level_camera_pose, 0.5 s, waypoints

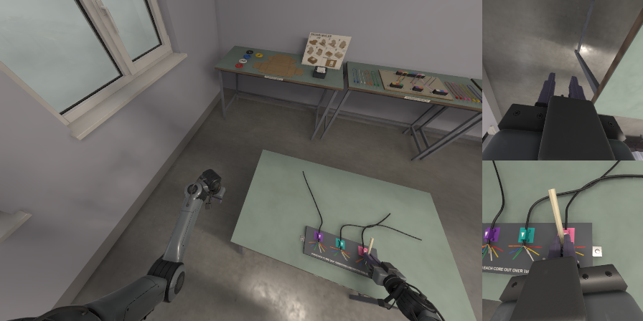R 557 818 69, 9 71 70, 99 1 -14, 8. L -127 799 330, 0 100 0, 95 0 -32, 30. Base. Camera 867, 0 81 59, 100 0 0
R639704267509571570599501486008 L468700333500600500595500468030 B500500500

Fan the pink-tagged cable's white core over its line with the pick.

R641704268492571570599500512000 L469700333
